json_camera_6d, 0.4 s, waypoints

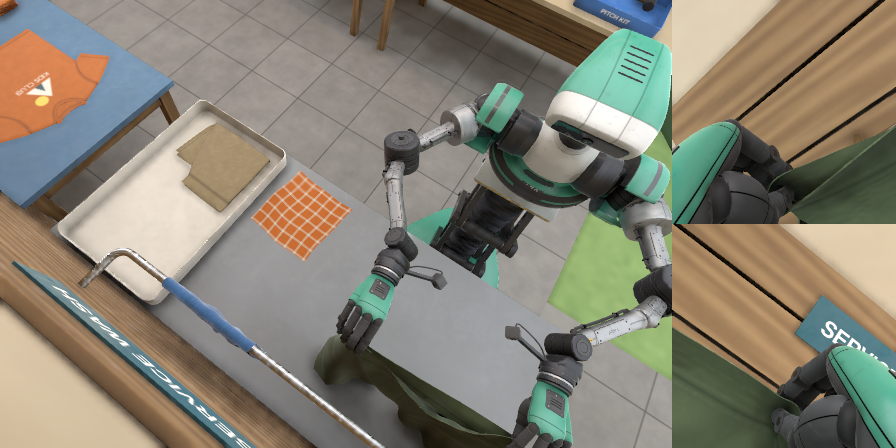R 43 238 754, -42 87 25, -25 16 -96, 0, tips 16 49 121, 20 60 126, 3 56 125, -13 51 122, -28 53 109. L 317 411 693, -45 85 27, 27 -16 95, 0, tips 13 -48 121, 22 -53 125, 2 -55 125, -12 -48 122, -27 -50 109. Base. Camera 1234, 6 -41 -91
{"right": {"position": [0.043, 0.238, 0.754], "rotation": [0.873, 0.465, -0.148, -0.247, 0.158, -0.956], "gripper": 0.000, "thumb": [0.016, 0.049, 0.121], "index": [0.020, 0.060, 0.126], "middle": [0.003, 0.056, 0.125], "ring": [-0.013, 0.051, 0.122], "little": [-0.028, 0.053, 0.109]}, "left": {"position": [0.317, 0.411, 0.693], "rotation": [-0.851, -0.499, 0.162, 0.273, -0.159, 0.949], "gripper": 0.000, "thumb": [0.013, -0.048, 0.121], "index": [0.022, -0.053, 0.125], "middle": [0.002, -0.055, 0.125], "ring": [-0.012, -0.048, 0.122], "little": [-0.027, -0.050, 0.109]}, "base": [0.000, 0.000, 0.000]}

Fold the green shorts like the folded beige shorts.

{"right": {"position": [0.056, 0.230, 0.799], "rotation": [0.873, 0.461, -0.157, -0.281, 0.215, -0.935], "gripper": 0.000, "thumb": [0.020, 0.076, 0.104], "index": [0.020, 0.034, 0.115], "middle": [0.004, 0.047, 0.120], "ring": [-0.013, 0.051, 0.122], "little": [-0.028, 0.053, 0.109]}, "left": {"position": [0.331, 0.404, 0.735], "rotation": [-0.851, -0.501, 0.158, 0.299, -0.214, 0.930], "gripper": 0.000, "thumb": [0.020, -0.076, 0.103], "index": [0.019, -0.032, 0.115], "middle": [0.004, -0.043, 0.119], "ring": [-0.012, -0.048, 0.121], "little": [-0.027, -0.050, 0.109]}, "base": [0.000, 0.000, 0.000]}
